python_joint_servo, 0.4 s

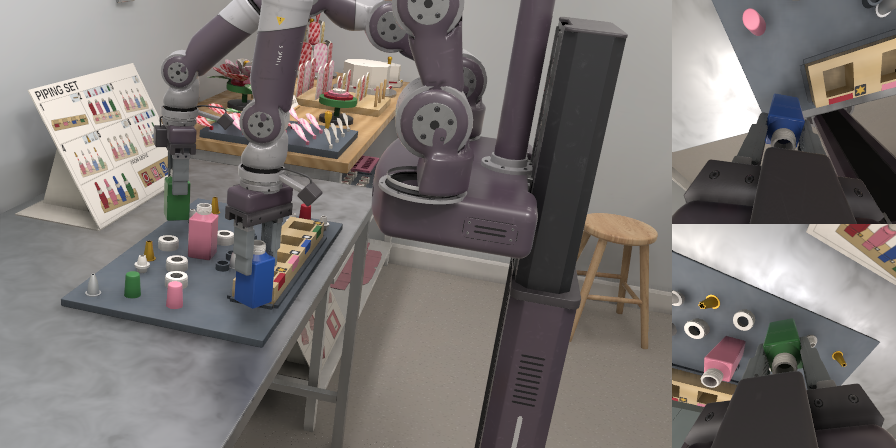R joints -14 57 5 72 0 46 -19, 556 -61 118, 0 0 -100, 55 -84 0, 43. L joints 9 11 39 124 -1 7 -36, 298 226 118, -1 0 -100, -47 -88 0, 43. Torso joints 752. Base. Camera -22 1276 596, 18 -92 -35, -97 -22 10
right.servo_j([-0.253, 0.992, 0.084, 1.261, -0.003, 0.800, -0.328])
right.gripper.move(0.043)
left.servo_j([0.151, 0.189, 0.672, 2.163, -0.014, 0.121, -0.625])
left.gripper.move(0.043)
torso.move(0.752)
base.move(0.000, 0.000, 0.000)

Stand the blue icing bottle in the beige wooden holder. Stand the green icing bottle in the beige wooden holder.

right.servo_j([-0.189, 0.667, 0.165, 1.600, -0.007, 0.712, -0.194])
right.gripper.move(0.040)
left.servo_j([-0.205, 0.132, 0.601, 2.177, -0.015, 0.238, -0.102])
left.gripper.move(0.040)
